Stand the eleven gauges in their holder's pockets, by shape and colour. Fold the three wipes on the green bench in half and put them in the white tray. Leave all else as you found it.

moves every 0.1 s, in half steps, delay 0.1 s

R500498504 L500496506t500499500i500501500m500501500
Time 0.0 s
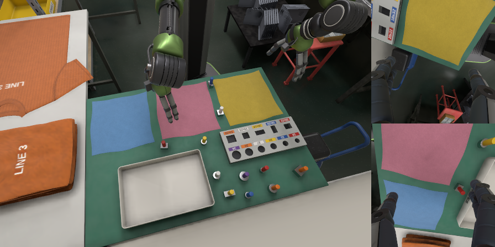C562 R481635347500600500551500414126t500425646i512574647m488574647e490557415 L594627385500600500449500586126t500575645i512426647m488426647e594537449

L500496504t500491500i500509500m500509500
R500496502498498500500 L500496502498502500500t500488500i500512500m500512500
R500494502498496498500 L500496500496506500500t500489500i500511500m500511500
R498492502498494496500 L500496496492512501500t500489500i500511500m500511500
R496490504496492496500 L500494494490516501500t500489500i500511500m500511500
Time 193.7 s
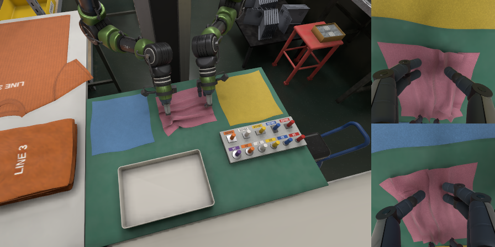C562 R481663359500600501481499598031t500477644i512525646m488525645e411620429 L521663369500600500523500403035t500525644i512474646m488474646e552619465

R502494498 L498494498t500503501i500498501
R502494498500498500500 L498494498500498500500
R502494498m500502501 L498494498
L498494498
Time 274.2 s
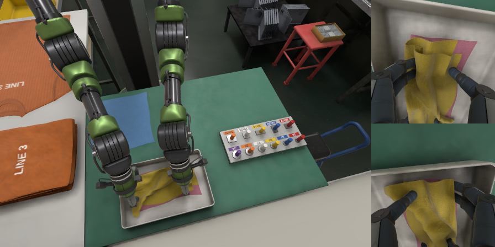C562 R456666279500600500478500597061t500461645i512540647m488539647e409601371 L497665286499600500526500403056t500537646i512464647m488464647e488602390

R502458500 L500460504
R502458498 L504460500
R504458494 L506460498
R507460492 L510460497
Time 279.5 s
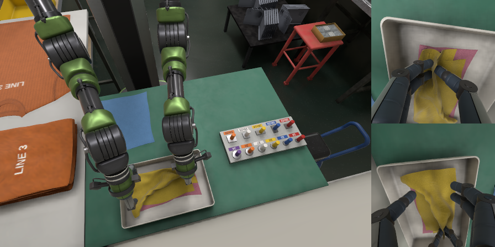C562 R458654276500600500478500597061t500460645i512539647m488539647e410598369 L500664291500600500525500403000t500509647i512491648m488493647e489606395

Lt500479490
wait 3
L500496504
L500490504
L502484504
L504478502
L506476502
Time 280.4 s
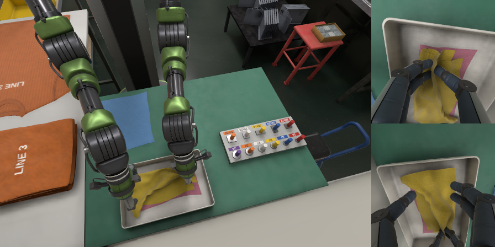C562 R458654276500600500478500597061t500460645i512539647m488539647e410598369 L500663291500600500525500403000t500509647i512491648m488493647e489606395

L506474502
L504474502
L504474502
L504478502
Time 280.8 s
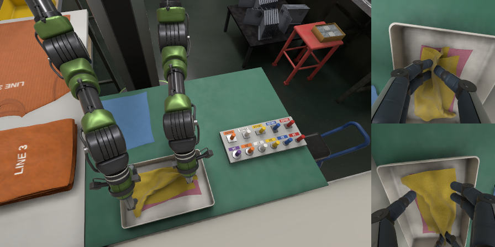C562 R458654276500600500478500597061t500460645i512539647m488539647e410598369 L501660291500600500525500403000t500509647i512491648m488493647e489606395

L504482502
hold
L500492502
hold
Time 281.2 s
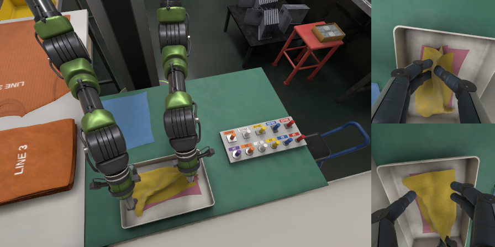C562 R458654276500600500478500597061t500460645i512539647m488539647e410598369 L501657291500600500525500403000t500509647i512491648m488493647e490606395

hold
hold
R502498500500502500500t500508500i500492500m500492500
R504500498498504500500t500512500i500488500m500488500
R510502495498510500500t500512500i500488500m500488500
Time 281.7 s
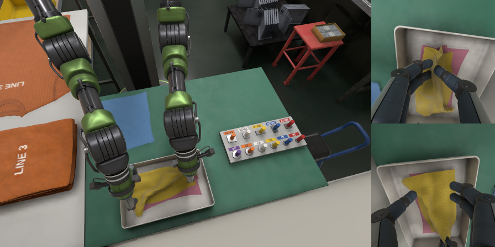C562 R458654276500600500478500598050t500466645i512533647m488533647e411598368 L501657291500600500525500403000t500509647i512491648m488493647e490606395

R517504493498514500500t500504499i500497499m500497499
R521504490496518498500t500502500i500497500m500497500
R525506490496520498500t500504499i500497499m500496499
R527508488496522498500t500510498i500492498m500492498
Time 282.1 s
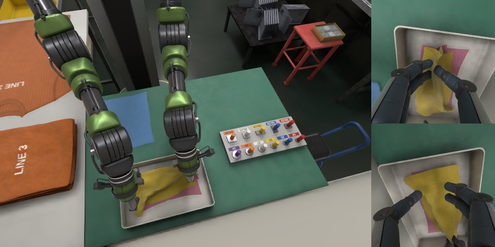C562 R461655274500600499487501599037t500473645i512527646m488527646e413595367 L501657291500600500525500403000t500509647i512491648m488493647e490606395

R527508488496524500500t500501500i500499500m500499500
R527510488496524500500t500504500i500496500m500496500
R525512490496524500500t500496501i500502501m500502501
R521516492496518500500t500497501i500502501m500502501
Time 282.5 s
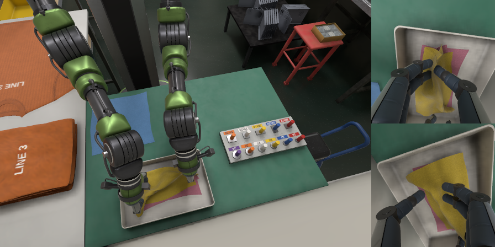C562 R465657272500600497498503600029t500477644i512523646m488523646e417590364 L501657291500600500525500403000t500509647i512491648m488493647e490606395

R514522495498512500500
R506526498498506500500
R502528500
R500528502
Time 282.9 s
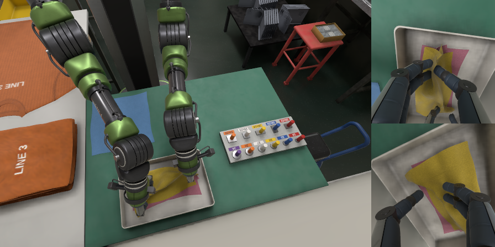C562 R468661271500600496505504600034t500474645i512525647m488525647e422582360 L501657291500600500525500403000t500509647i512491648m488493647e490606395

R498526504
R498518504
R496512506e516442473
R495504508
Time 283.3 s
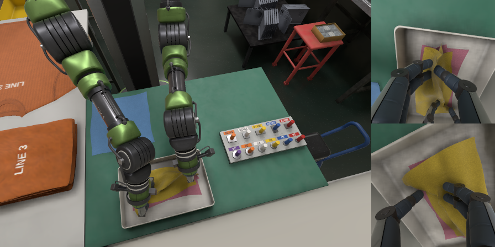C562 R468665270500600496505504600035t500474645i512525647m488526647e424576357 L501657291500600500525500403000t500509647i512491648m488493647e490606395

hold
hold
hold
hold
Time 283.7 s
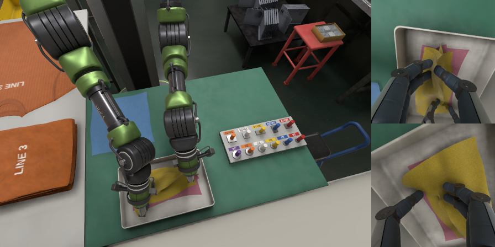C562 R468666270500600496505504600035t500474645i512525647m488526647e425570355 L501657291500600500525500403000t500509647i512491648m488493647e490606395

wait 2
Rt500504500i500496500m500495500
Ri500495500
Rt500504500i500495500m500494500
Rt500504500i500495500m500494500
Rt500504500i500495500m500494500
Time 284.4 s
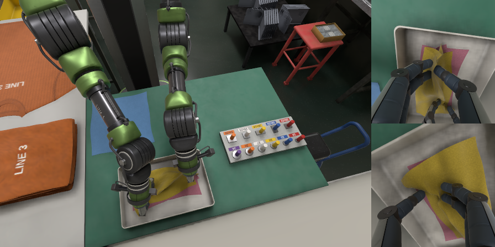C562 R468666270500600496505504600027t500477645i512521647m488521647e425570355 L501657291500600500525500403000t500509647i512491648m488493647e490606395

Rt500504500i500495500m500494500
Rt500504500i500495500m500494500
Rt500504500i500495500m500494500
Rt500504501i500495500m500494500
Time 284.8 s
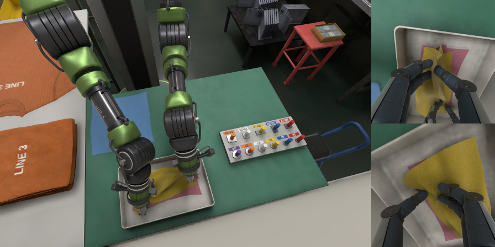C562 R468666270500600496505504600016t500482645i512516647m488515647e425570355 L501657291500600500525500403000t500509647i512491648m488493647e490606395

Rt500504500i500495500m500494499
Rt500505500i500495500m500493499
Rt500506500i500495500m500494500
Rt500505500i500494500m500494500
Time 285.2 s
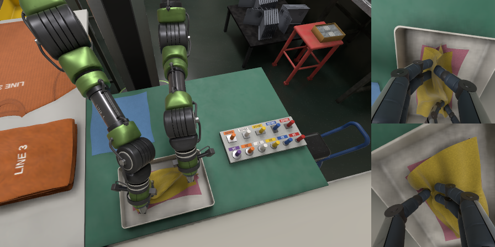C562 R468666271500600496505504600006t500487646i512510647m488509647e425570355 L501657291500600500525500403000t500509647i512491648m488493647e490606395

Rt500506500i500494500m500494500
Rt500506500i500494500m500493499
Rt500507499i500494499
Rt500505498i500495498m500493497
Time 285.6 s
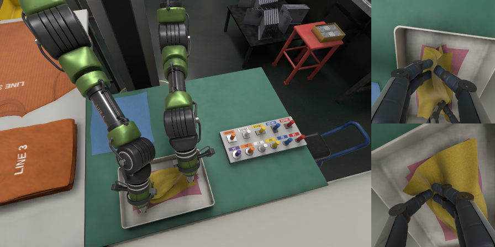C562 R468666270500600496505504600000t500491647i512505648m488505648e425570355 L501657291500600500525500403000t500509647i512491648m488493647e490606395

Rt500512495i500490496m500489495
Rt500517491i500486493m500485492
Rt500519490i500485492m500484492
Ri500485493
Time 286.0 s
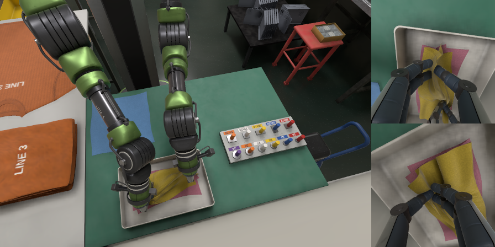C562 R468666270500600496505504600000t500492646i512504648m488504648e425570355 L501657291500600500525500403000t500509647i512491648m488493647e490606395

hold
hold
hold
Rt500517491
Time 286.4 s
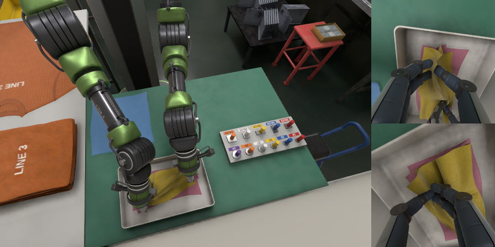C562 R468666271500600496505504600000t500493646i512504648m488503648e425570355 L501657291500600500525500403000t500509647i512491648m488493647e490606395

hold
hold
hold
hold
